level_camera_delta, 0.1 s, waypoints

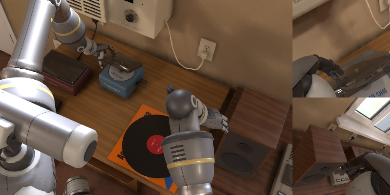R 184 814 463, 0 100 0, 96 0 29, 81, tips 13 -10 103, 18 89 104, 3 90 105, -11 90 102, -24 88 86. L -149 1103 962, 24 96 -14, -53 1 -85, 70, tips 13 2 104, 20 -80 105, 5 -81 105, -8 -34 55, -18 -33 50. Camera 1277, 2 82 57, 100 -2 0

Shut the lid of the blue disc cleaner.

R501500500500500500500 L504536482515501525500t500500500i500500500m501500500r500500500l500500499
